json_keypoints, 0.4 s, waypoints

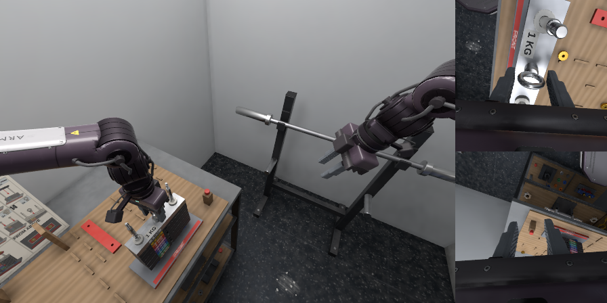R 469 -297 357, 21 32 -92, -97 19 -15, 37. L 433 184 232, 0 0 -100, 44 90 0, 45. Base. Camera 138 -7 760, 71 -5 -70, -7 -100 0
{"right": {"points": [443.5, -335.5, 467.4, 496.1, -302.3, 360.9, 441.2, -291.7, 352.2]}, "left": {"points": [433.6, 183.9, 351.8, 447.1, 213.4, 231.9, 419.0, 155.2, 231.8]}, "base": [0.0, 0.0, 0.000]}

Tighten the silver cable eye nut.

{"right": {"points": [443.8, -335.3, 467.8, 496.1, -302.1, 361.2, 441.2, -291.5, 352.6]}, "left": {"points": [433.6, 183.7, 351.8, 432.5, 196.2, 231.8, 434.2, 171.7, 231.8]}, "base": [-0.1, 0.0, 0.000]}
